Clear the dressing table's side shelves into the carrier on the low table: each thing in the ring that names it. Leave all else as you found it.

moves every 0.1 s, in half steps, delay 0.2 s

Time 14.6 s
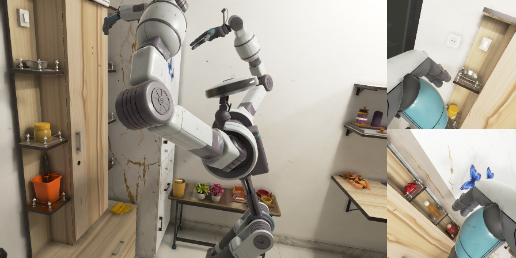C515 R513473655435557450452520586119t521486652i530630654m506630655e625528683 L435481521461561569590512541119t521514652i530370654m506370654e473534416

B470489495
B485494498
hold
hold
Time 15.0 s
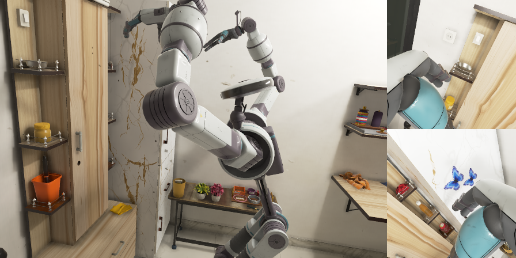C515 R528474659434557451454520586119t521486652i530630654m506630655e642529684 L448481526462562569591511540119t521514652i530370654m506370654e486534419

hold
hold
hold
hold
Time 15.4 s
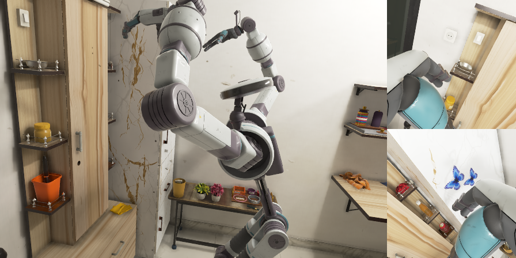C515 R523474658435558451454520586119t521486652i530630654m506630655e641529684 L444482525463562569591510540119t521514652i530370654m506370654e485534419

hold
hold
hold
hold
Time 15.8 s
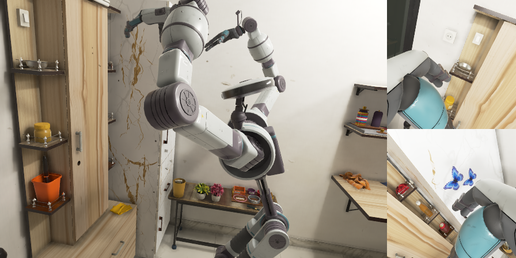C515 R526474658434558451454520586119t521486652i530630654m506630655e641529684 L447481525462562569591511540119t521514652i530370654m506370654e486534419

R502496500 L502496500e492500506
R514482497500500502500e508486498 L514478499500500502500e475498521
R518464497e516470497 L518458497e463488531
R512456498e518454497 L510452500500500502500e467478533
